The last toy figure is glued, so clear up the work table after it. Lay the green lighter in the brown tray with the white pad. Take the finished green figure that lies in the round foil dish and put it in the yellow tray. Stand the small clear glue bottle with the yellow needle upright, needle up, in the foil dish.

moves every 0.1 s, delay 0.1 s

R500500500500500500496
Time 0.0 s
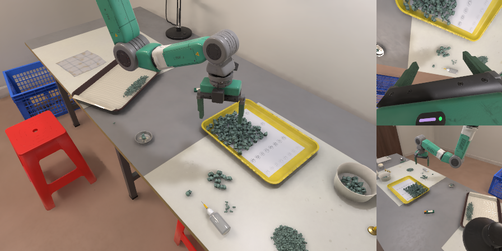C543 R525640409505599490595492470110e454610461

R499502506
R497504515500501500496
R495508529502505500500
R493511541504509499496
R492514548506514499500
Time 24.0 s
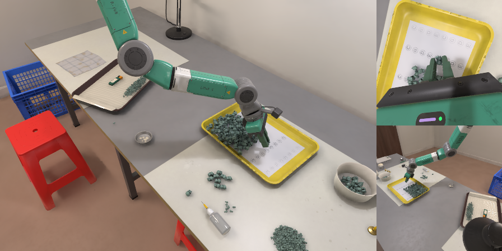C543 R570681418544588484465500406016e464598431

R500516499
hold
R500502500
hold
hold
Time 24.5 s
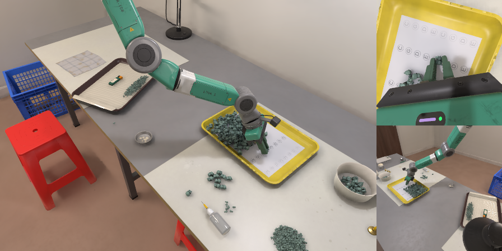C543 R571688418544588483464500407016e468598432

R500501500500500500512
hold
R500500500
hold
hold
hold
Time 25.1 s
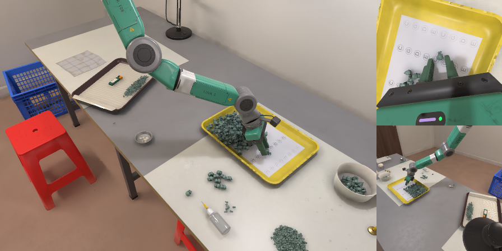C543 R571688418544588483464500407028e468598433

hold
hold
hold
hold
R500491500
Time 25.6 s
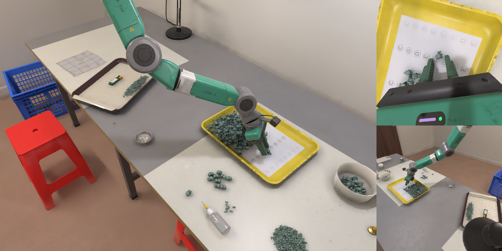C543 R571688418544588483464500407028e468598433

R499480499
R495468494500501500500
R488463488500503500500
R478466477499507499500e467510500
R470474467499510498507e463512506
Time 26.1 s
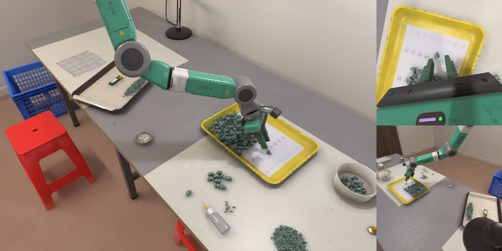C543 R568675415544588482461500408028e461599430

R464486462499511498500
R462493459499512498508
R461497458498512498500
R461499458498512498507
R462501459498512498500
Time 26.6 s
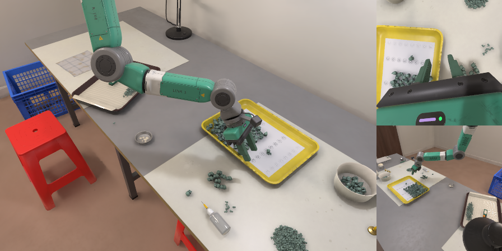C543 R547669393542586470442500418049e441605435

R462501459498512498507
R461501459498512498500e484505512
R461500457498512499506e487504510
R461502457498512499500
R463503458498512499500
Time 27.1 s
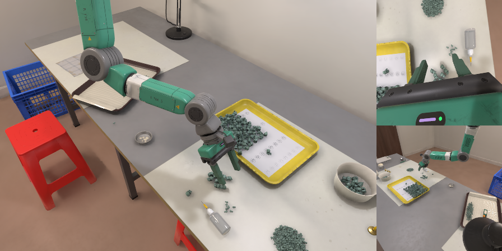C543 R528670372538583460427500432062e433607440

R466506459498511499500
R473508463498509499500
R484510472499505499500
R495511483
R500507492
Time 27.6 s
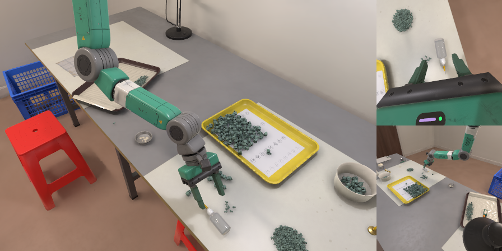C543 R517674357534582454419500441062e430606436

hold
hold
hold
hold
R503507496500500500496
R506514492
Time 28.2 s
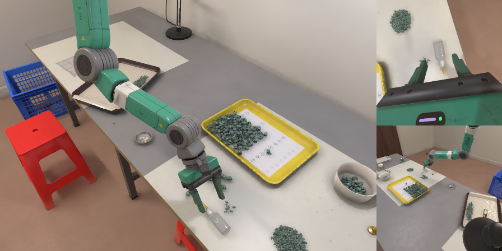C543 R517675355534582454419500441062e431605434

R509522487500500500496
R510526486
R510524486500500500496
R508519488
R505514492500500500496
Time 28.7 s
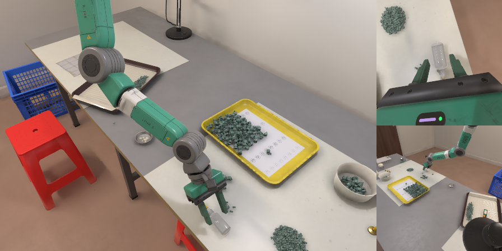C543 R521685350534582454419500441049e439600425

R503509495
R502504498500500500496
hold
hold
hold
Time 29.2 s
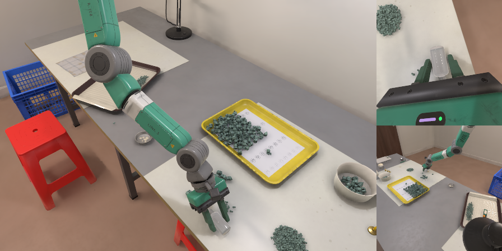C543 R523689347534582453419500442041e445597421

R500500500500500500497
R500500500500500500496
hold
R500500500500500500497
hold
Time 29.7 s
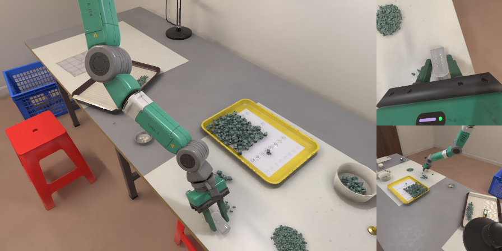C543 R523689347534582453419500442034e445597421

R500500500500500500497
hold
hold
hold
hold
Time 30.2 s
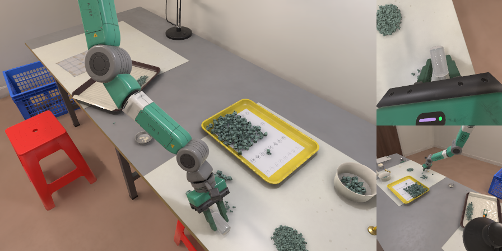C543 R523689347534582453419500442033e445597421

R500490500500500500496
R499477501500499500509
R495463505503495503500
R490457511506490505500e469501500
R483461521510482509500e468497496
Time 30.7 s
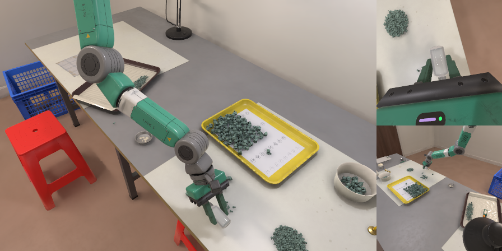C543 R522679349533584457421499438033e439598422

R476472531513475513500e470492491
R473484537514472516500
R471491539513471518500
R470497540512472519500
R469500540510472520500
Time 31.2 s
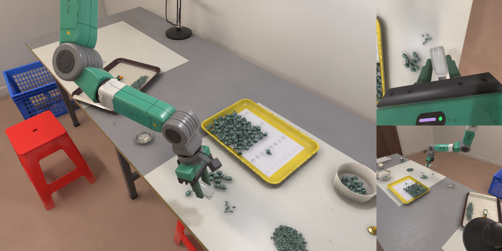C543 R508668367521597489459499409033e423594417

R469501540507472521500
R469501540505472522500
R469500540503472522500
R469500540502472523500
R469501540499472522500
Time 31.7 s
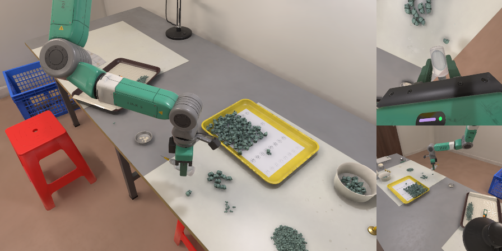C543 R494668385491600499501499400033e420590413

R469500539497472522500
R469500539495473521500
R469500539493472521500
R469501540491472520500
R469500540489472519500
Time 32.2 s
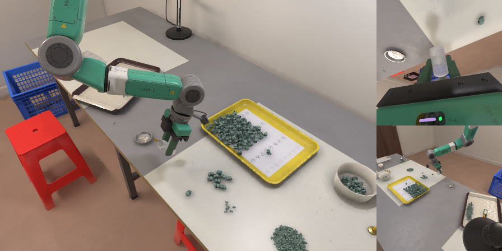C543 R479668404461590478548499412033e420586409

R469500540487472517500
R470500538486473516500
R473502535486476513500
R477503532487479510500e531507504
R478506530488482509500e552501500
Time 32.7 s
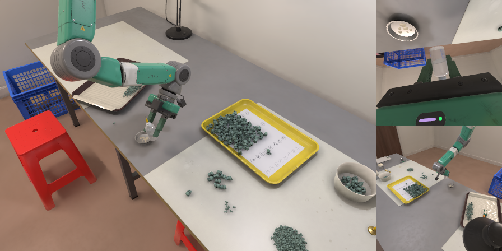C543 R464669425460568438583499445033e431588409

R477512530490485507500e560502505
R478518528492489505500e551508516
R483522520496494503500e534510518
R493520509e517508513
R499512500
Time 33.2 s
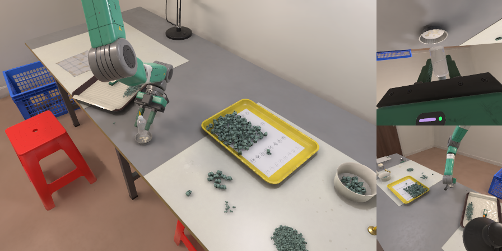C543 R455677436467557425592500460033e452591415

hold
hold
R501501500
R500505500
R500509500
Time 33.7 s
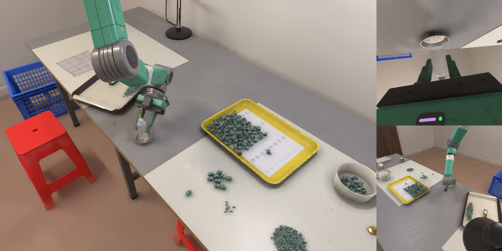C543 R455679436467557425592500460033e452591415

R500510500
R500509500
R500507500
R500506500
hold
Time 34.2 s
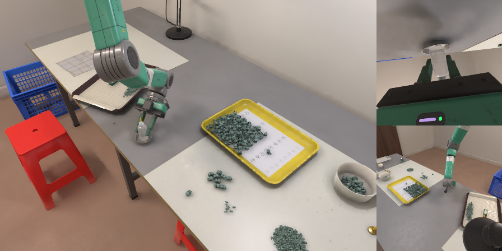C543 R455683436467557425592500460033e452593417

R500502500
hold
R500500500
hold
R500500500500500500529
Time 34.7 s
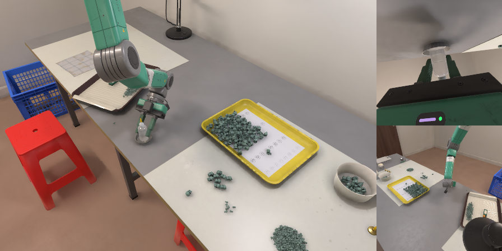C543 R455684436467557425592500460033e452594418

hold
hold
hold
R502498504500500500514
R505496510
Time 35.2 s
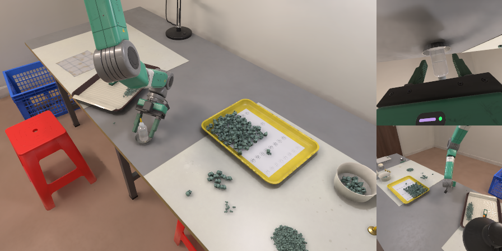C543 R455684436467557425592500460073e452594418

R509492520502500499515
R512488529506500497500
R515485534510500495515e509497500
R515485535511500495500e519493498
R514487530509500496503e525492499
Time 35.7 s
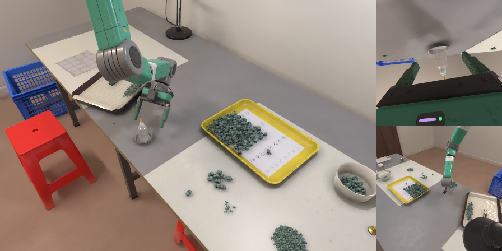C543 R460678448470566431592500460106e454594419

R510491522506500498500e524493501
R506495513503500499500e517495502
Re509497501
hold
hold
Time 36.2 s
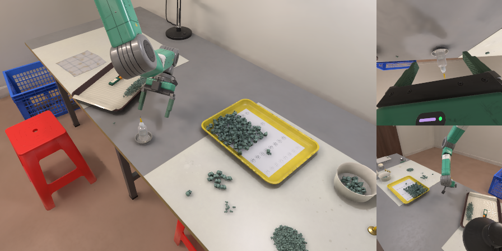C543 R464675456472572436592500460110e464591420

hold
hold
hold
hold
hold
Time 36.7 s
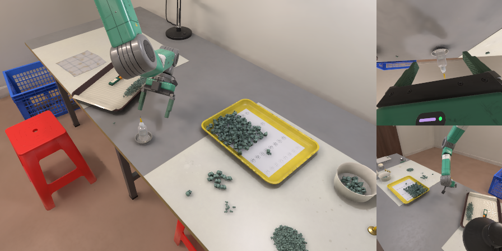C543 R464675456472572436592500460110e464591420

hold
hold
hold
hold
hold
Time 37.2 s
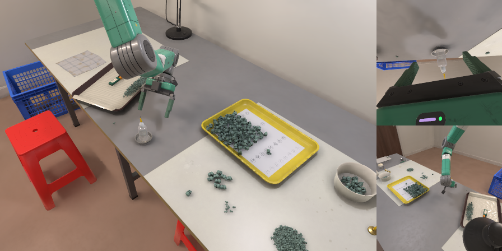C543 R464675456472572436592500460110e464591420

done
